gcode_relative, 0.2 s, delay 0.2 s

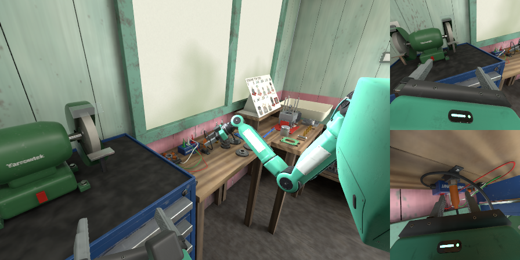R 665 -359 69, 73 37 -58, -46 89 0, 50. L 512 347 283, 86 -51 -7, -50 -79 -34, 110. Base. Camera 320 482 539, 41 -82 -40, -89 -45 1

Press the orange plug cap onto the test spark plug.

T1 G91 G1 X-21.3 Y-11.5 Z24.2 A-1.1 B2.4 C0.0 S49.7
